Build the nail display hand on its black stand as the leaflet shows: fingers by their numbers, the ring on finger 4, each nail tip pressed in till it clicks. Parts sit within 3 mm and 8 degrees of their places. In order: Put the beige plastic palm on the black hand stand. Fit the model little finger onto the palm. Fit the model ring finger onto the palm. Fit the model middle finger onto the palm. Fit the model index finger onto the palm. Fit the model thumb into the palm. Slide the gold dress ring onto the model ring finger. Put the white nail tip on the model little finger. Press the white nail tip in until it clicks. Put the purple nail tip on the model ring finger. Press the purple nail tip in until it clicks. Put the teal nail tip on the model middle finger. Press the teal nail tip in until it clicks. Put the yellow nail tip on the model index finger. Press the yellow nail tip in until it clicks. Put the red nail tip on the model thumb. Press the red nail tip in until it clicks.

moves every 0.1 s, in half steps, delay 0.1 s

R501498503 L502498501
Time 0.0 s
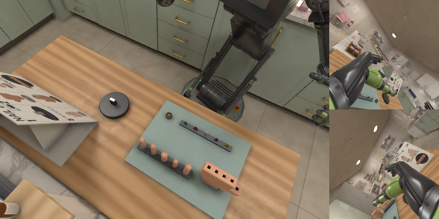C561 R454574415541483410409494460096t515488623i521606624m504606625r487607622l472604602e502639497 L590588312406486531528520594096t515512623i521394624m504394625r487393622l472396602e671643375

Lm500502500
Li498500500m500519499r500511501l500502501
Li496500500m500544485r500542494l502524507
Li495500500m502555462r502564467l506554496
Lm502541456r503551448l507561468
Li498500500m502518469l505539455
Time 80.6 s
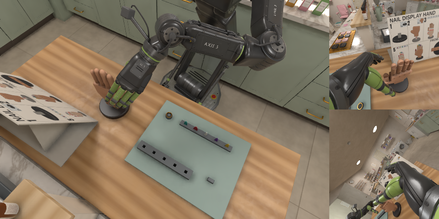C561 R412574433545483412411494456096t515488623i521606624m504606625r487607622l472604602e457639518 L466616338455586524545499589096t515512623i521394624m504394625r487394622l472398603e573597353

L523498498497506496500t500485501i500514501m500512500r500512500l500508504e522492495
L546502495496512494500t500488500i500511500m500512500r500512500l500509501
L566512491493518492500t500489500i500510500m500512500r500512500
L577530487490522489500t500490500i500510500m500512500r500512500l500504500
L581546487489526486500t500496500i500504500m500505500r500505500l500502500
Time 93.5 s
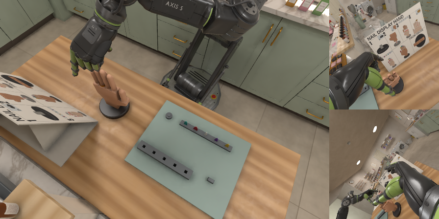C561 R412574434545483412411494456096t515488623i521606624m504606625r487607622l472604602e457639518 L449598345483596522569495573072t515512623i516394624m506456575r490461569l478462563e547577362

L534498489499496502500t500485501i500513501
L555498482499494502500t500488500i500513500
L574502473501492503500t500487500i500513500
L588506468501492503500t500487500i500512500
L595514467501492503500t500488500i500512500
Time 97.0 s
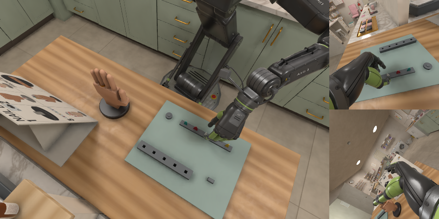C561 R412574433545483412411494456096t515488623i521606624m504606625r487607622l472604602e457639518 L536646313468594514541500591018t515476625i516430626m506457574r490460566l479461559e631592363

L498514504502500501500
L498520504i500507500
L499518502t500499499i500503499
L502510501t500495499i501507498m500500499r500500498l500500499
L502502501t500497500i500501500m500499500r499500500l501500500
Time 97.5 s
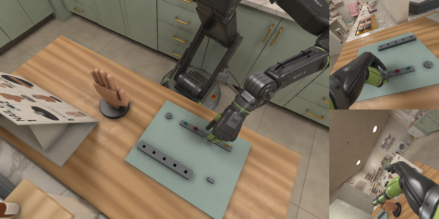C561 R412574433545483412411494456096t515488623i521606624m504606625r487607622l472604602e457639518 L536650313468594515541499591008t515471624i515438625m506457574r490460566l479461559e630593363

Lt500497499i500504499r500500499
Lt501497499i501504499m500500497r500500497l500500498
Lt500497500i501504500m500500501r500500501l500500501
Lt500499501i500501501r500500501l500500501
Lt500499501i500501501m500500502
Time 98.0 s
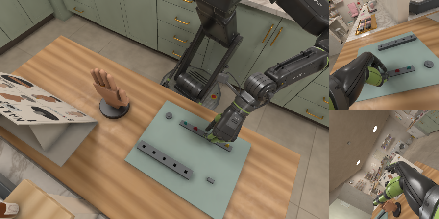C561 R412574433545483412411494456096t515488623i521606624m504606625r487607622l472604602e457639518 L536650313468594515540499591000t515465623i516443625m506456573r490460565l479461559e630594363

Lt500497501i500503501
Lt499496500i500504500
Lt500495500i501506500
Lt500495500
Lt500498500i500502500
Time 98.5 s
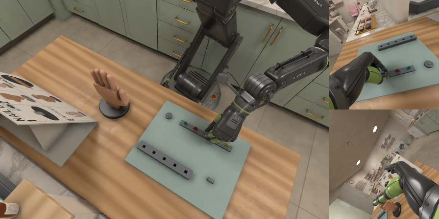C561 R412574433545483412411494456096t515488623i521606624m504606625r487607622l472604602e457639518 L536650313468594515540499591000t515462625i517447626m506456574r490460566l479461560e630594363

Lt500496498i500505498m500500499r500500499l500500499
Lt501492496i501510496m500500497r500500497l500500497
Lt501492497l501500497
Lt501491497m500500497r500500497
Lm500500497r500500497l501499498
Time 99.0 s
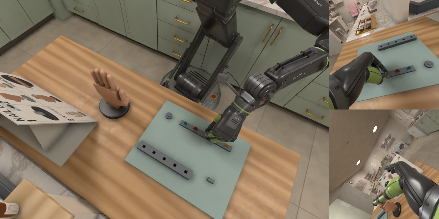C561 R412574433545483412411494456096t515488623i521606624m504606625r487607622l472604602e457639518 L536650313468594515540499591000t515461624i517449625m506456571r490460563l479461557e630594363

Lm500500497l500500498
Lm500500497r500500497l500500498
Lm500500497r500500497l500500498
hold
Lm500500497r500499498l500499498
L501496503
L501486503
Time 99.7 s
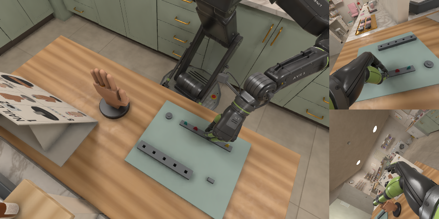C561 R412574433545483412411494456096t515488623i521606624m504606625r487607622l472604602e457639518 L536650313468594515540499591000t515461624i517449625m506456566r491460558l479460553e630594363

L498474504m500499498r499499498l500499498
L487460509
L471446515499498502500e488494492
L452434522r500498499e475492484
L439426527e457502478
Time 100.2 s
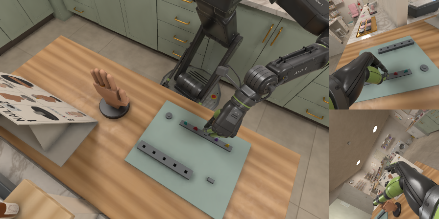C561 R413574433545483412411494456096t515488623i521606624m504606625r487607622l472604602e457639518 L533642314467593514540500592000t515461624i517449625m506455563r490459556l478458551e629592362

L432422532e446508475
L429424533500498500500e438504473
L427428534e433500473
L421430536497498501500e420498473
L419434535497498501500e416492476
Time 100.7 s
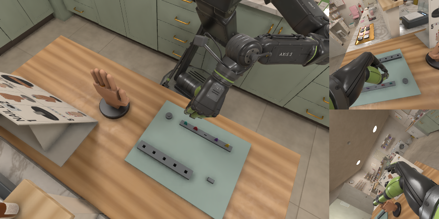C561 R412574433545483412411494456096t515488623i521606624m504606625r487607622l472604602e457639518 L515623322467593514539500592000t515461624i517449625m506455563r490457556l478458551e615593355

L419438537500496500500
L416442538500496500500
L415446540497498501500
L415448540497498501500
L413448539497498501500
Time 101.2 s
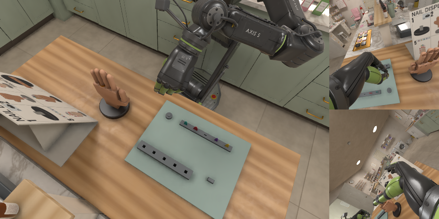C561 R412574433545483412411494456096t515488623i521606624m504606625r487607622l472604602e457639518 L492607331467594511536502593000t515461624i517449625m506455563r490457556l478458551e591590351

L410452542497496501500
L410460542e401468518
L408472541499498502500e402470525
L406482540499498502500e403478532
L407500543497498501500e408488541
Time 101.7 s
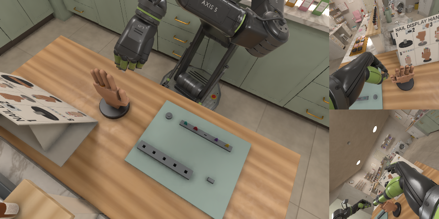C561 R412574433545483412411494456096t515488623i521606624m504606625r487607622l472604602e457639518 L468596342466594509534503594000t515461624i517449625m506455563r490457556l478458551e564582354

L412512538e417494541
L430528531499498502500e435504536
L453536520499498502500e459510525
L481534509
L496524503
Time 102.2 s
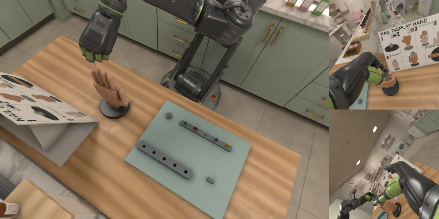C561 R412575434545483412411494456096t515488623i521606624m504606625r487607622l472604602e457639518 L446602351466594508533504594000t515461624i517449625m506455563r490457556l478458551e545581363

L504514500
hold
hold
hold
hold
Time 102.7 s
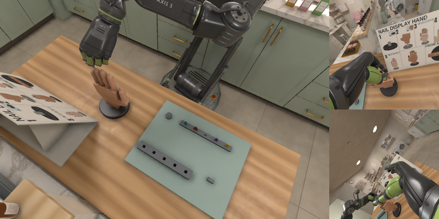C561 R412574433545483412411494456096t515488623i521606624m504606625r487607622l472604602e457639518 L445605351466594508533504594000t515461624i517449625m506455563r490457556l478458551e545583363

L505498498
L507498499
hold
L504498500
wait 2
L503500499
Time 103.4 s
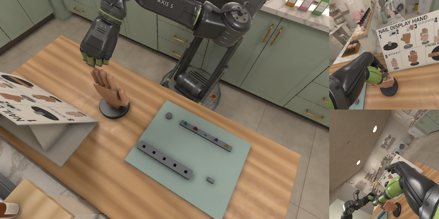C561 R412574434545483412411494456096t515488623i521606624m504606625r487607622l472604602e457639518 L446605351466594508533504594000t515461624i517449625m506455563r490457556l478458551e545583363

L500502496
L499502493t502491497
L498502490500498500500
L500504491
L502504496
